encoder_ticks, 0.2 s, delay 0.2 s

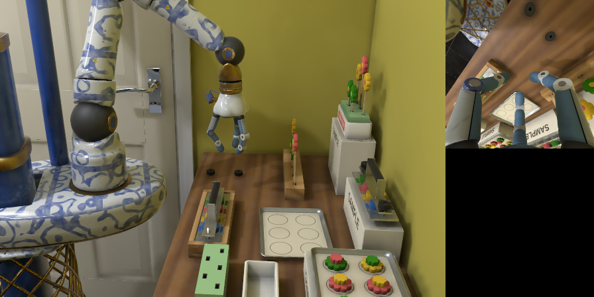R joints -63 15 -71 123 17 52 -15, 409 -10 139, 2 -1 -100, 100 -4 2, 39, tips 0 -28 147, 24 13 147, -24 14 147. Torso joints 472. Base. Camera 155 -1160 608, 18 91 -38, 98 -20 0
1330,2215,1236,3448,2239,2643,1873,39,0,-28,147,24,13,147,-24,14,147,472,0,0,2048

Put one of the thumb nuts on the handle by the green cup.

1383,2351,1401,3358,2368,2653,1819,39,0,-28,147,24,13,147,-24,14,147,472,0,0,2048
